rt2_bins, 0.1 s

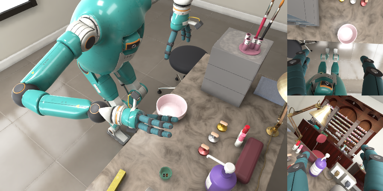R 601 -388 277, 93 35 8, 21 -72 67, 126, tips 0 -75 146, 12 74 147, -12 74 147. L 434 -71 300, 0 0 -100, 0 -100 0, 126, tips 0 75 145, 12 -74 147, -12 -74 147. Camera 753 -718 804, -40 53 -75, 80 59 -1

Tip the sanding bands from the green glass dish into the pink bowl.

0 125 118 108 146 145 115 0 128 128 128 128 128 128 128 128 128 128 128 128 128 128 128 0 128 128 128 128 128 128 128 128 128
